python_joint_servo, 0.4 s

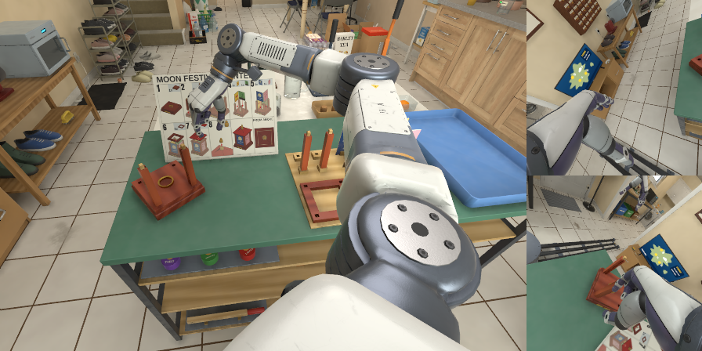R joints 94 69 -93 68 126 -79 -78, 557 -457 228, 6 -1 -100, 30 96 1, 24, tips 15 19 125, 15 74 125, 6 43 74, -10 40 66, -21 39 60. L joints 81 25 -67 101 50 -96 65, 594 52 274, 0 0 -100, -100 0 0, 96, tips 15 12 123, 21 -106 124, 4 -106 125, -13 -107 122, -28 -104 102. Torso joints 724. Base. Head -54 44. Camera 98 -67 620, 42 -58 -70, -81 -58 0
right.servo_j([1.643, 1.205, -1.617, 1.195, 2.205, -1.374, -1.355])
right.gripper.move(0.024)
right.move_thumb(0.015, 0.019, 0.125)
right.move_index(0.015, 0.074, 0.125)
right.move_middle(0.006, 0.043, 0.074)
right.move_ring(-0.010, 0.040, 0.066)
right.move_little(-0.021, 0.039, 0.060)
left.servo_j([1.412, 0.432, -1.178, 1.755, 0.865, -1.678, 1.137])
left.gripper.move(0.096)
left.move_thumb(0.015, 0.012, 0.123)
left.move_index(0.021, -0.106, 0.124)
left.move_middle(0.004, -0.106, 0.125)
left.move_ring(-0.013, -0.107, 0.122)
left.move_little(-0.028, -0.104, 0.102)
torso.move(0.724)
base.move(0.000, 0.000, 0.000)
head.move(-0.947, 0.768)

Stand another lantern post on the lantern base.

right.servo_j([1.623, 1.491, -1.572, 1.361, 2.158, -1.310, -1.382])
right.gripper.move(0.025)
right.move_ring(-0.010, 0.040, 0.065)
left.servo_j([1.413, 0.431, -1.178, 1.754, 0.865, -1.679, 1.136])
